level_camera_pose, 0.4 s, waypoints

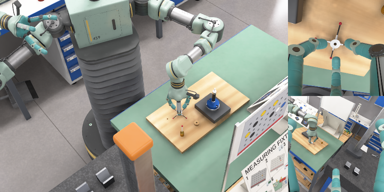R -455 888 1085, 92 7 -38, -39 17 -91, 142, tips 0 -82 147, 71 41 147, -71 41 147. L 70 1314 1014, 4 99 -11, -3 -10 -99, 37, tips 0 27 147, 23 -14 146, -23 -13 146. Base. Camera 1370, -5 77 64, 100 7 0
R386722521592507462461517409142t500500500i500500500m500500500 L518829503504599489497490401037t500500500i500500500m500500500 B500500500

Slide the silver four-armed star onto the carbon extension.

L518834502500600500497500400037
